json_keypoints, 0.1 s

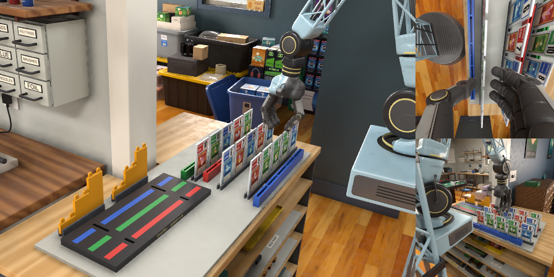R 465 -133 202, 7 0 -100, 100 -7 7, 28, tips 0 -29 176, 30 22 178, 0 22 178, -30 22 178. Base. Camera 92 1245 743, 39 -83 -40, -89 -45 5
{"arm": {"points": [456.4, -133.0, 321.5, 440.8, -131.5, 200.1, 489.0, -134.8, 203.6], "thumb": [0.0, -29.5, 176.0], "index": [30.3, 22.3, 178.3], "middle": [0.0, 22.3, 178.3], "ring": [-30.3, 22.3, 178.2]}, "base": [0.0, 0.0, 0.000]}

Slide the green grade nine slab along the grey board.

{"arm": {"points": [454.5, -132.3, 302.4, 441.0, -131.3, 181.0, 486.4, -134.2, 184.5], "thumb": [0.0, -28.5, 176.0], "index": [30.3, 21.3, 178.2], "middle": [0.0, 21.3, 178.2], "ring": [-30.3, 21.3, 178.2]}, "base": [-0.1, 0.0, 0.000]}
